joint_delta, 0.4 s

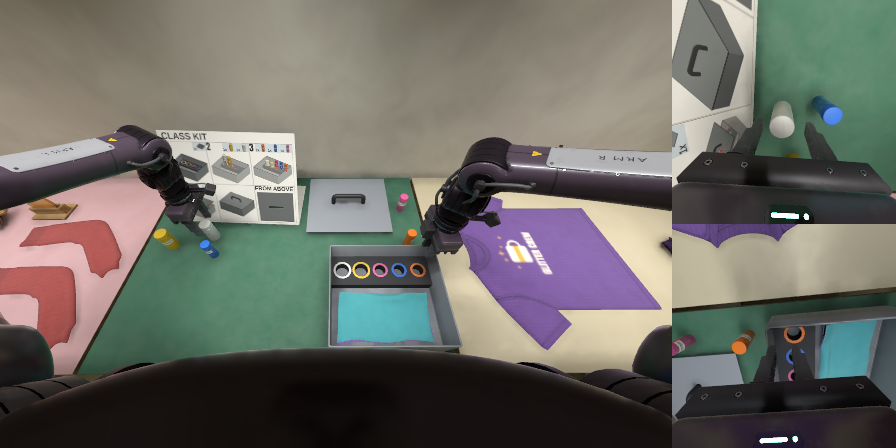R joints 111 54 -126 116 -68 3 59, 417 -248 126, 0 0 -100, -100 0 0, 22. L joints 100 53 -125 74 -65 12 22, 530 415 84, 0 0 -100, -100 0 0, 60. Torso joints 777. Base. Head 0 55. Camera 129 1 657, 57 0 -82, 0 -100 0

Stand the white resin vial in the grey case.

R498500499499502498500500 L460494511484528490499460 T502 B500500500
